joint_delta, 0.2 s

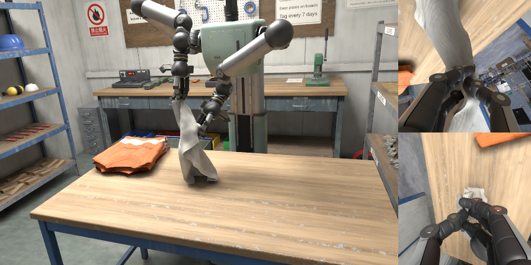R joints 127 20 -115 118 -64 6 -8, 519 -59 1168, 33 3 -94, -91 -24 -33, 0, tips 0 -3 142, 23 0 143, 0 14 149, -23 0 143. L joints 99 21 -123 124 -51 -58 43, 537 38 1024, 73 -19 -65, 57 70 43, 0, tips 0 8 144, 23 7 143, 0 -10 149, -23 3 145. Torso joints 847. Base. Camera 1579 657 1449, -81 -48 -33, -49 87 -8

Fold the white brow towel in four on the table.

R496486488488507501503500t500507496i500500500m500486494r500500500 L455480496468527443514500t500486493i500500500m500515494r500505497 B500500500
